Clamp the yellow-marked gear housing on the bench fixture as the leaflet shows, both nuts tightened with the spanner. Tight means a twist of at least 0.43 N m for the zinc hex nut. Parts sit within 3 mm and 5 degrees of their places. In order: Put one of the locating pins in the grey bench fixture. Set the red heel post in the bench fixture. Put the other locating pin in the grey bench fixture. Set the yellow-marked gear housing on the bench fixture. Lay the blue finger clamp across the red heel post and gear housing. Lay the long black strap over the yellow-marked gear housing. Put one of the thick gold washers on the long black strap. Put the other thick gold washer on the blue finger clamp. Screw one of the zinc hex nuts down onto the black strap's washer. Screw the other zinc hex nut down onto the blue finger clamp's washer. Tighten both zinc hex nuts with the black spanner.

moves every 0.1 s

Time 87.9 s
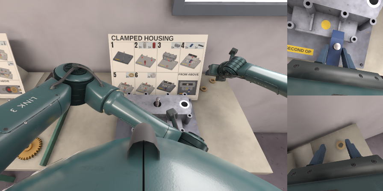C552 R594628386513576563598500481058e611563285 L524624297500590544600501498042e459562307 E500552

hold
hold
hold
hold
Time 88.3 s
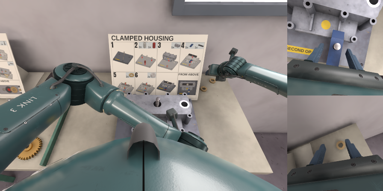C552 R594628386513576563598500481058e611563285 L524624297500590544600501498066e459562307 E500552

hold
hold
L500494499
L500483498
L494472501
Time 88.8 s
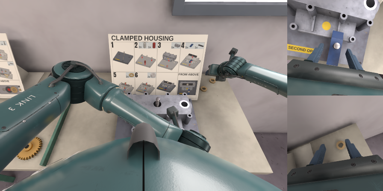C552 R594628386513576563598500481058e611563285 L523619296500590544600501498066e459561307 E500552

L483465507501500500500e483478510
L471464514e473463513
L463466519502500500500e462461512
L459468522502500500500e454467507
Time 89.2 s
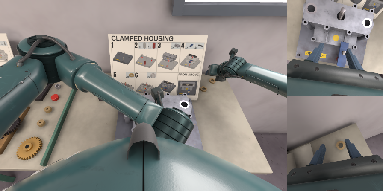C552 R594629386513576563598500481058e611563285 L511605302501589546600500498066e448548312 E500552

L459470522502500501500
L459469524502500501500
L459470523
L459470522502500500500
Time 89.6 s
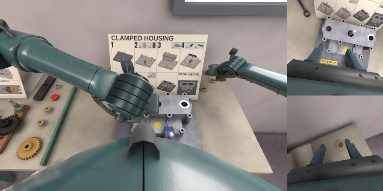C552 R594628386513576563598500481058e611563285 L493591312501588547600501498066e425537311 E500552

L459470523
L459470523502500501500
L459470523502500501500
L459470523502501500500e452483468
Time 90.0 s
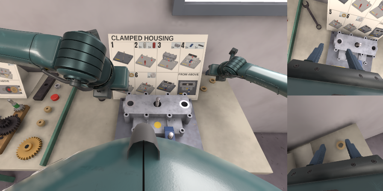C552 R594628386512576563598500481058e611563285 L475578321501587550600501497066e403530302 E500552

L459471523502501500500e456488466
L458477525503500500500e463501467
L456488529503500501500e465509467
L456504528503500500500e469512466
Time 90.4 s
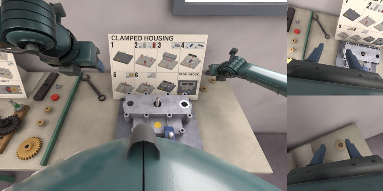C552 R594628386513576563598500481058e612563285 L457570333502585553600501496066e386529287 E500552

L457518524503500500500e471514465
L456527521503501500500e476516465
L457530519503501500500e479514466
L457529519504500500500
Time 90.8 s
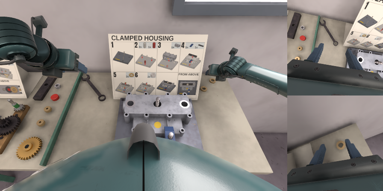C552 R594628386513576563598500481058e612563285 L439581342502582557600500495066e375535272 E500552

L457529519504500500500
L458529519503501500500
L457529519503501500500
L457529519503501500500
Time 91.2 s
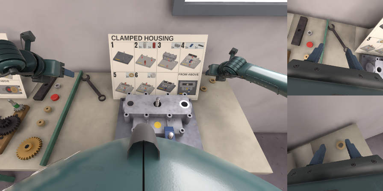C552 R594628386513576563598500481058e611563285 L420593350503579561600501494066e370539262 E500552

L456530519503500500500
L457529519503500499500
L458529519503501499500
L457529519503501500500
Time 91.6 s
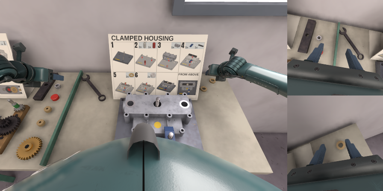C552 R594628386513576563598500481058e611563285 L401606358504577564600500493066e369542258 E500552

L458529519503500500500e502503506
L457529519503500500500
L457529519503501500500
L459529518503501499500
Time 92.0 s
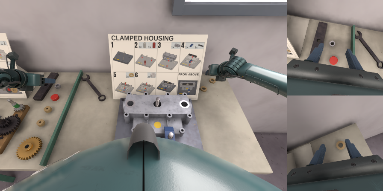C552 R594628386513576563598500481058e611563285 L383618366505574567600500492066e370544262 E500552

L461526517503500499500
L465523516503500500500
L473518512
L482513508
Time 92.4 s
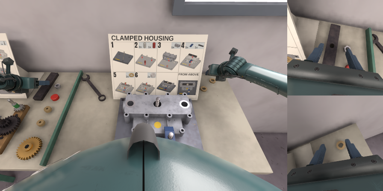C552 R594628386513576563598500481058e611563285 L370627372505571570600500492066e374551268 E500552

L492506504501500500500
hold
hold
L501506505
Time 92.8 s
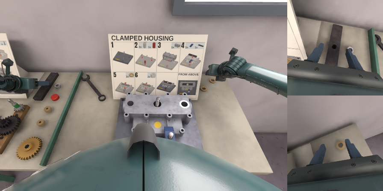C552 R594628386513576563598500481058e611563285 L368628373505571570600500492066e375553269 E500552

L501513510
L501518511
L500518510
L501517507
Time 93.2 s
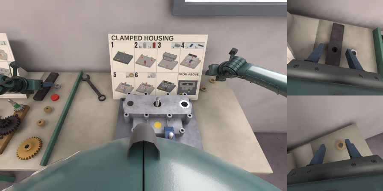C552 R594628386513576563598500481058e611563285 L369635377505571570600500492066e380560274 E500552

L501513504
L500508502
hold
hold
